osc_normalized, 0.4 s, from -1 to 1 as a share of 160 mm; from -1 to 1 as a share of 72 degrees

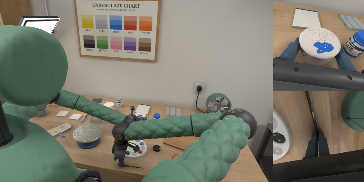R 544 32 764, 0 0 -100, -95 -30 0, 4. L 969 113 793, 94 0 -34, 0 -100 0, 77. Base. Camera -60 -326 1501, 83 38 -40, 43 -90 2

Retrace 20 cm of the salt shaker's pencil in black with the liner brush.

[0.058, -0.007, 0.220, 0.001, 0.017, -0.063, 1.00, 0.001, 0.000, -0.002, 0.000, 0.000, 0.000, -0.23, 0.000, 0.000, 0.000]
